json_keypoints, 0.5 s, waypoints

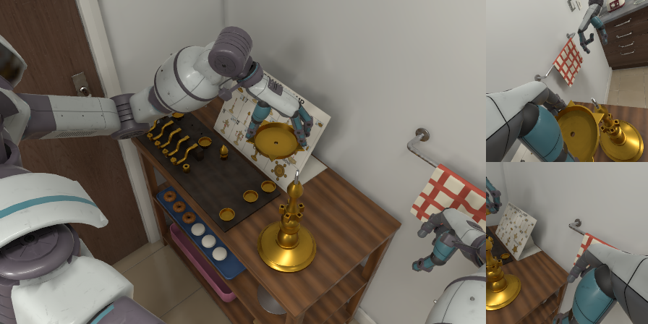R 667 -505 325, -15 32 -94, 90 45 1, 43, tips 21 15 153, 22 101 155, 9 55 93. L 625 -89 383, 1 2 -100, -67 74 1, 111, tips 21 8 154, 30 -127 155, 6 -121 155. Base. Camera 61 -608 1117, 44 51 -74, 76 -65 0
{"right": {"points": [685.0, -542.8, 436.8, 638.7, -518.7, 324.3, 694.9, -490.8, 324.7], "thumb": [21.3, 14.7, 153.0], "index": [21.6, 101.1, 154.7], "middle": [8.8, 54.6, 92.9]}, "left": {"points": [623.5, -91.3, 502.9, 580.7, -40.5, 383.3, 668.8, -137.8, 382.5], "thumb": [20.7, 7.8, 153.5], "index": [30.0, -126.6, 154.6], "middle": [6.0, -121.1, 155.1]}, "base": [0.0, 0.0, 0.000]}

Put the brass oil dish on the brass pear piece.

{"right": {"points": [684.8, -543.0, 436.7, 638.7, -518.8, 324.2, 694.4, -491.0, 324.6], "thumb": [21.9, 15.0, 153.1], "index": [21.6, 101.6, 154.7], "middle": [8.8, 54.7, 92.4]}, "left": {"points": [606.9, -174.3, 513.5, 581.7, -121.7, 393.5, 633.0, -226.6, 393.5], "thumb": [21.4, -29.6, 156.7], "index": [28.8, -100.8, 159.2], "middle": [6.5, -107.4, 155.4]}}
